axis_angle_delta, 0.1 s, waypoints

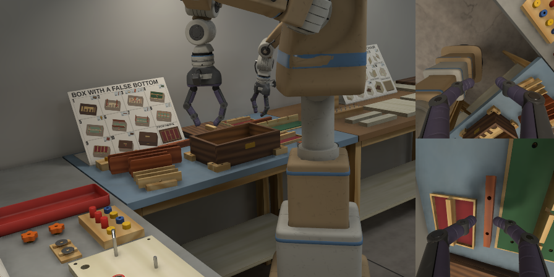R 276 -696 881, 18 -16 -97, -72 65 -24, 27, tips 0 -22 146, 0 22 146. L 290 238 1075, 0 0 -100, 100 3 0, 34, tips 0 26 146, 0 -25 147. Base. Camera -18 1468 1381, 23 -93 -27, -97 -23 -7

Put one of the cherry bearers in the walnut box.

right position: 0.3 0.3 -1.5; rotation: -0.04 -0.18 -0.98 0.5; thumb: 0.0 0.0 0.0; index: 0.0 0.0 0.1
left position: 0.0 -0.1 0.0; rotation: -0.53 0.32 -0.78 0.5; gripper: 3.4; index: 0.0 0.0 0.0
base: 0.0 0.0 0.0
